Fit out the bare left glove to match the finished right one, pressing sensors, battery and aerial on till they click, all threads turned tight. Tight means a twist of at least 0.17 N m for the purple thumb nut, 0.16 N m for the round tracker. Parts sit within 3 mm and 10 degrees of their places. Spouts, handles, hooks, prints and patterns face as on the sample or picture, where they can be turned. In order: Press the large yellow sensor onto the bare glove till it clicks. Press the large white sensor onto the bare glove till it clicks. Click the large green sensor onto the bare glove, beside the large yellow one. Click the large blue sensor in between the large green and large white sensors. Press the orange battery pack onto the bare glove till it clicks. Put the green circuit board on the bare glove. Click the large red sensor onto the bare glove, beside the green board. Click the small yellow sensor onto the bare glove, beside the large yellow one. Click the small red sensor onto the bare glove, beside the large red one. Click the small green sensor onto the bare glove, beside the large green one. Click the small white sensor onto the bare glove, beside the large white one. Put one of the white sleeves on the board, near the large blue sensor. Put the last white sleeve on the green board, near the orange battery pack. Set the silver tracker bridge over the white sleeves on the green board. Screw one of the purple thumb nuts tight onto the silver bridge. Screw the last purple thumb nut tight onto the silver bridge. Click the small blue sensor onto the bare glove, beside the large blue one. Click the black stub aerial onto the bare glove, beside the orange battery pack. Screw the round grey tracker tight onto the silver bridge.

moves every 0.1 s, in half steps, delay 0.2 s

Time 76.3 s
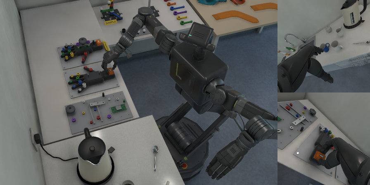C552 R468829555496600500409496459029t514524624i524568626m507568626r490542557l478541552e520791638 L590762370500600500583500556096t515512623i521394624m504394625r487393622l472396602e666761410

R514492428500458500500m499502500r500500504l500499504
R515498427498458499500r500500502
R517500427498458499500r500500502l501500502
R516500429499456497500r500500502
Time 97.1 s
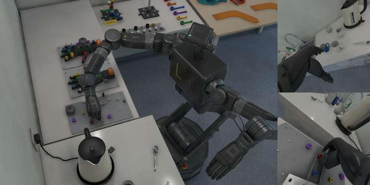C552 R455841476502600495535495406018t515524625i515570626m506543574r490540566l478539560e473781569 L590763369500600500583500556096t515512623i521394624m504394625r487393622l472396602e666761410

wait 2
R499498504
R498498506
hold
R500498504
hold
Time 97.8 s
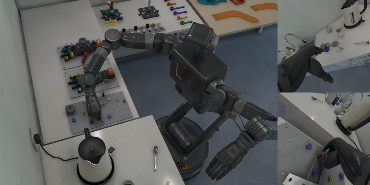C552 R455841476502600495534495406018t515524625i515570626m506543574r490540566l478539560e473781569 L590763369500600500583500556096t515512623i521394624m504394625r487393622l472396602e666761410

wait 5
R499506502
R500514500
R500518500
R499512502
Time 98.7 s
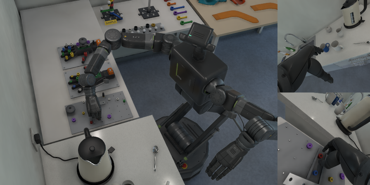C552 R455843476502600495534495406018t515524625i515570626m506543574r490540566l478539560e473782569 L590763369500600500583500556096t515512623i521394624m504394625r487393622l472396602e666761410

R501506503
R501500503
hold
hold
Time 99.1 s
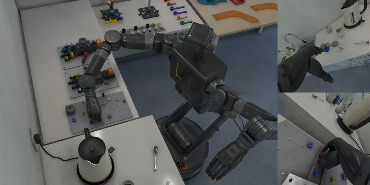C552 R455845476502600495535495406018t515524625i515570626m506543574r490540566l478539560e473783569 L590763369500600500583500556096t515512623i521394624m504394625r487393622l472396602e666761410

Rt500506500i500494500
hold
Rt500506500i500493500
Rt500505500i501493500
Rt500505500i501493500
Rt500502499i500497499
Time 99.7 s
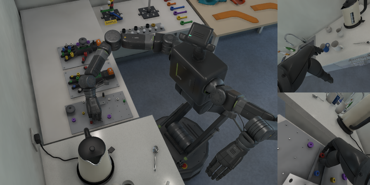C552 R455845476502600495535495406008t515530625i515563626m506543574r490540566l478539560e473783569 L590763369500600500583500556096t515512623i521394624m504394625r487393622l472396602e666761410

Rt501507497i501493497m500500499r500500499l501500499
Rt501511496i502489496m500500497r500500497l501500497
R499492502500502500500t501513496i502489496
R499476502500506500500m500500497r500500497l501500497
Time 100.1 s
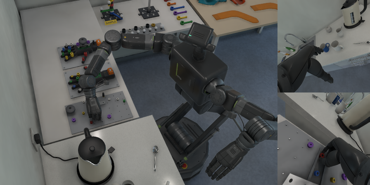C552 R455844476502600495535495406006t515531624i516560625m506544574r490540565l479539559e473783569 L590763369500600500583500556096t515512623i521394624m504394625r487393622l472396602e666761410

R498452512498512499500m500500497r500500497e502470522
R496428526498518499500m500500497r500500497l501500498e506456541
R491422552500520500500m500500497r500500497l500500498e512448560
R483426579500522500500
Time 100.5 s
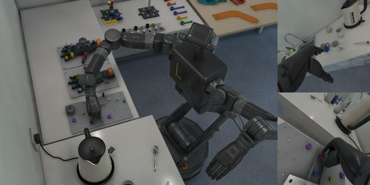C552 R454839477502600495529495405006t515531624i516560625m506544570r490540561l479539556e473778573 L590763369500600500583500556096t515512623i521394624m504394625r487393622l472396602e666761410

R478446603500522500500t502512497m500500497r500501497l500500498
R476464615500524500500
R475478621500524500500m500500497l500501498
R474490619501522498500e539502594
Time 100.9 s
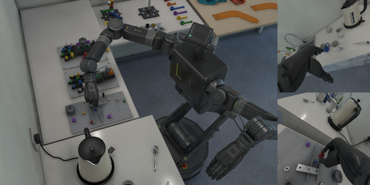C552 R451826492500600494515494401006t515531624i516560625m507544566r490540558l479539553e478773591 L590763369500600500583500556096t515512623i521394624m504394625r487393622l472396602e666761410

R474494620501522498500m500501498r499501499l500501499
R474498619501522498500
R474500619500522500500
R472500618502522501500m500500499r500502499l500501499
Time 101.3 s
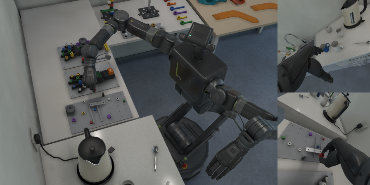C552 R446824516500600494499494400006t515532624i516560625m507545564r490541557l478540552e487775610 L590763370500600500583500556096t515512623i521394624m504394625r487393622l472396602e666761410

R474500620502522501500
R474500620500522500500
R475504617500524500500
R476512609501522498500
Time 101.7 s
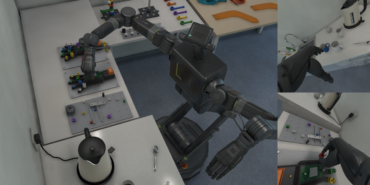C552 R441824540499600494483494402006t515532624i516560625m507545563r490543556l478541551e498780623 L590763370500600500583500556096t515512623i521394624m504394625r487393622l472396602e666761410

R478524592503524499500
R485538569503522499500
R491540541502522501500
R495534518500518500500
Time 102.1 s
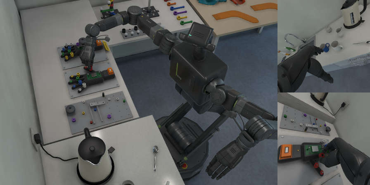C552 R436827560498600495468495405006t515532624i516560625m507545563r490543556l478541551e506784630 L590763370500600500583500556096t515512623i521394624m504394625r487393622l472396602e666761410

R499520504500512500500
R499510497
hold
hold
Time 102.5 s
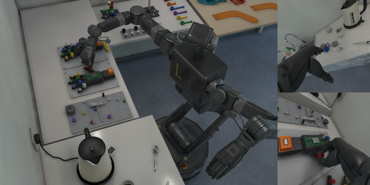C552 R436833564498600495458495409006t515532624i516560625m507545563r490543556l478541551e508785632 L590763370500600500583500556096t515512623i521394624m504394625r487393622l472396602e666761410

hold
hold
hold
R499500497
hold
R499500497
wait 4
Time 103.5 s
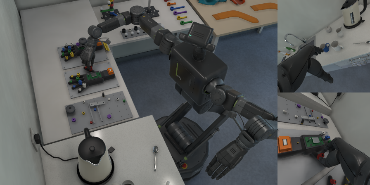C552 R436834563498600495458495409006t515532624i516560625m507545563r490543556l478541551e508784632 L590763370500600500583500556096t515512623i521394624m504394625r487393622l472396602e666761410

hold
R498504499
R498508499
R498512499
R498512499
hold
R500504500
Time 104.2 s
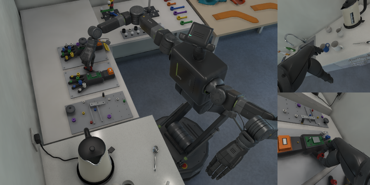C552 R435835563498600495458495409006t515532624i516560625m507545563r490543556l478541551e507784632 L590763370500600500583500556096t515512623i521394624m504394625r487393622l472396602e666761410

hold
hold
R500500500t501506499i500494499
R500498500t500499500i500499500
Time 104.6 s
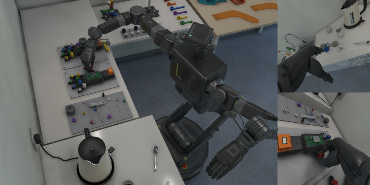C552 R435836563498600495458495409006t515532624i516560625m507545563r490543556l478541551e508785632 L590763370500600500583500556096t515512623i521394624m504394625r487393622l472396602e666761410

R498494499i500501500
R498490499t500498500
R496484499t500498500i500502500
R498482499t500498500i500503500
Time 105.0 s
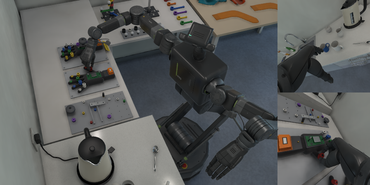C552 R435835563498600495458495409009t515530624i516562626m507545563r490543556l478541551e508784632 L590763370500600500583500556096t515512623i521394624m504394625r487393622l472396602e666761410

R498486499t500497500i500504500m500500501
Rt500498500m500500502r500499502l500499501
Rm500498507r500498506l501498505
Ri499501500m500499509r500499504l501499504
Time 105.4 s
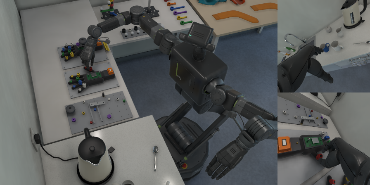C552 R435833563498600495458495409014t515527624i516566626m507545564r490543556l478541551e507784632 L590763370500600500583500556096t515512623i521394624m504394625r487393622l472396602e666761410

Rm500501505r500497504l501499505
Rt500506500i500494500m499501505r500499506l500499505
hold
Rt500505500i501493500
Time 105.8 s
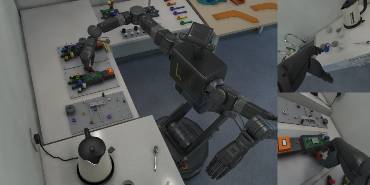C552 R435833563498600495458495409012t515528624i515566626m506544572r490540563l479539558e507784632 L590763370500600500583500556096t515512623i521394624m504394625r487393622l472396602e666761410

Rt500505500i501493500m500500501
Rt500504500i501494500
Rt500505500i501493500l501500500
Rt500505500i501494499
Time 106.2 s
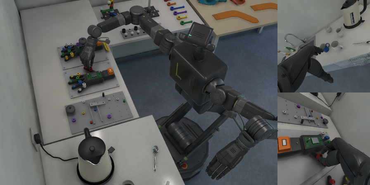C552 R435833563498600495458495409000t515535625i516557626m506544574r490540566l478539560e507784632 L590763370500600500583500556096t515512623i521394624m504394625r487393622l472396602e666761410

Rt500505500
R498502499t500505500
R498510499t500503499i500497499
R500520500t500505498i500494498m500500498r500500498l500501498
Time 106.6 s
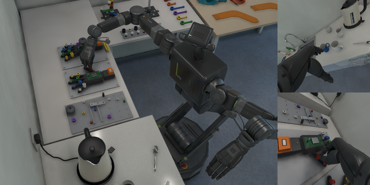C552 R435833563498600495458495409000t515539625i517552626m506544574r490540566l479539560e507784631 L590763370500600500583500556096t515512623i521394624m504394625r487393622l472396602e666761410

R500530500t501509497i501490497m500500497r500500497l500500498
R499538502t501513495i502487495m500500497r500500497l501500497
R499546502m500500497r500500497l501500497
R497548501m500500497r500500497
